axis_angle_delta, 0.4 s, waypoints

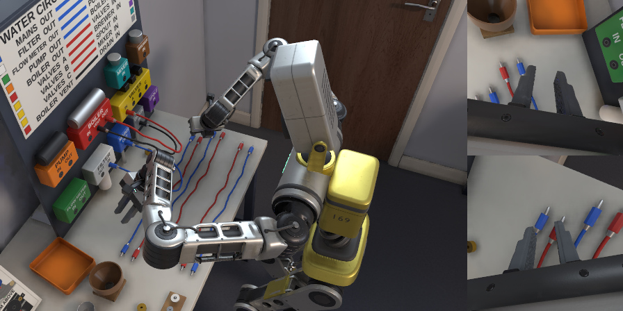R 483 -223 53, 47 -27 -84, -74 -64 -20, 27. L 514 234 138, 43 45 -78, 84 -51 17, 27. Base. Camera -33 853 1265, 22 -63 -75, -94 -35 2

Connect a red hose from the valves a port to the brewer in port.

right position: -0.5 0.1 0.3; rotation: -0.22 0.32 -0.92 26.1
left position: -3.6 2.6 -7.1; rotation: 0.17 0.26 0.95 28.0
base: 0.0 0.0 0.0
